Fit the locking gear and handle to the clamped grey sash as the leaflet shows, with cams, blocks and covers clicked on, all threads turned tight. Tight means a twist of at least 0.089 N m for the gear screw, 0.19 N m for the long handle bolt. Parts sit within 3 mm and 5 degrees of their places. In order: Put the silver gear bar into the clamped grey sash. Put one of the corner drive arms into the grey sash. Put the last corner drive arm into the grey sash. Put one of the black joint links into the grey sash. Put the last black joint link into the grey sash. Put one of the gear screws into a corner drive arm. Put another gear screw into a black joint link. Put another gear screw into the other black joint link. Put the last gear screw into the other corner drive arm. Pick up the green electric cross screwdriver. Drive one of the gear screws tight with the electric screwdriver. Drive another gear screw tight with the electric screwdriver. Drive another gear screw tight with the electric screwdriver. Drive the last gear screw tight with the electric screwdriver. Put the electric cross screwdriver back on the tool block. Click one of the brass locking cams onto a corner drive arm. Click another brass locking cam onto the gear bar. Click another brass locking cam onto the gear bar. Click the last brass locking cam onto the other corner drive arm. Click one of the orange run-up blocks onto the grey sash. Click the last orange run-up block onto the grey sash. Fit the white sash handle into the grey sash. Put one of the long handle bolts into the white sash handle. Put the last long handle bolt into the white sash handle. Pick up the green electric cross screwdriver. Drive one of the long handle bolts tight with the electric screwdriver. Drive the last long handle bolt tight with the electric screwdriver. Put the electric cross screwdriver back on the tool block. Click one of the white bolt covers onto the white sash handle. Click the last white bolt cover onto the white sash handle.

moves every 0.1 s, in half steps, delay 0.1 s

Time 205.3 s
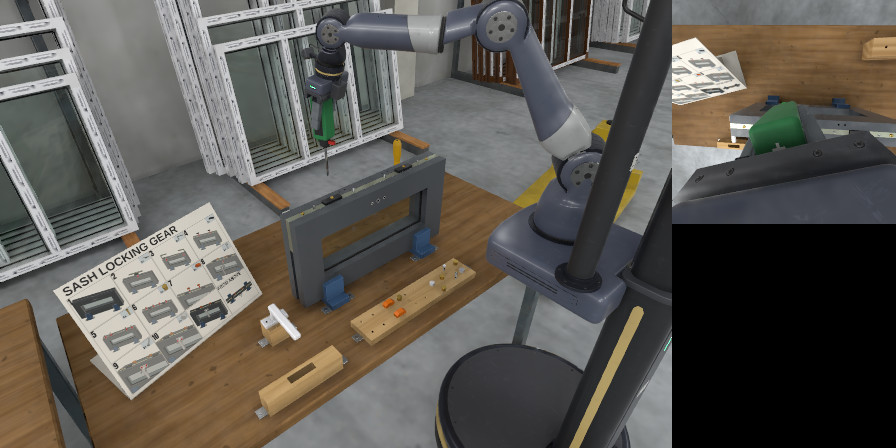C534 R486612522480597515559500581042e580549491

R539550584500508500500
R538552582500508500500
R538554582500508500500
R537552580500506500500
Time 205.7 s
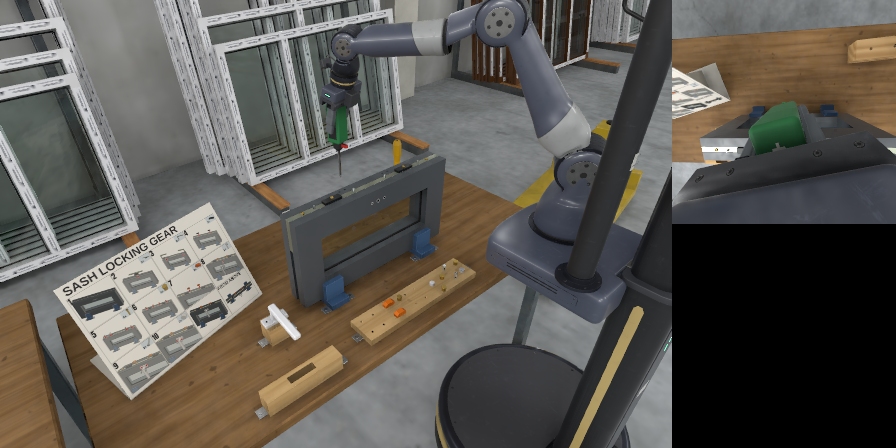C534 R494624540481597516564500577042e582549498

R538552582500506500500
R538550582501506502500
R539548584503506501500
R541544585502506499500
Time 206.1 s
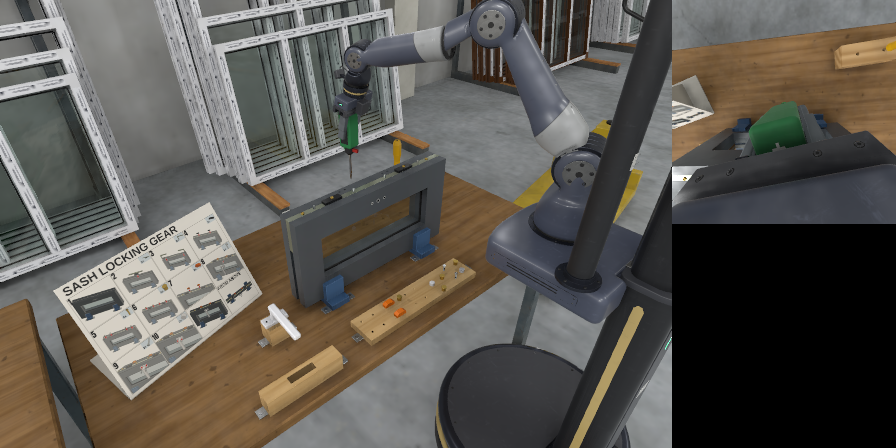C534 R502636559481597517567500574042e583552507

R542544587500504500500
R540542587500504500500
R539538586500506500500
R539538586501506502500
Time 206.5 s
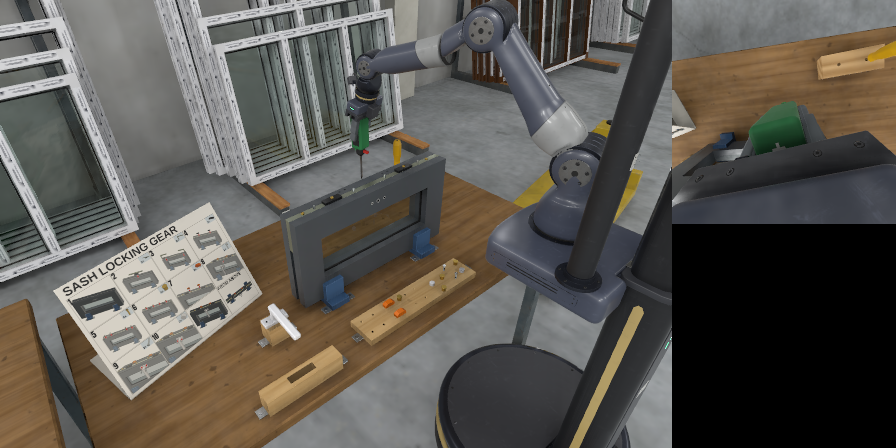C534 R510646578482597517570500572042e582558518

R540536587501506502500
R541536589
R540534587502504499500
R540534587502506499500
